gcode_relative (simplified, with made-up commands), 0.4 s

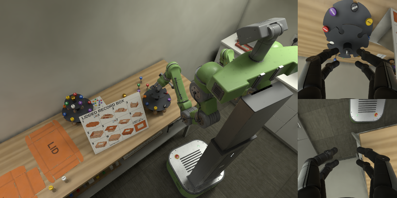R 371 -265 148, 0 0 -100, 0 100 0, 46, tips 18 -31 146, 18 31 147, -18 31 147, -18 -31 147. L 426 245 238, 35 14 -93, -39 92 -1, 42, tips 18 29 146, 18 -29 146, -18 -28 146, -18 29 146. Base. Camera -383 772 1324, 54 -30 -79, -44 -90 4

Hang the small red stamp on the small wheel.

T1 G91 G1 X1.0 Y0.2 Z-0.3 A0.0 B0.0 C0.0 S46.1
T2 G91 G1 X88.4 Y21.6 Z-24.4 A-1.4 B3.8 C-1.8 S41.7
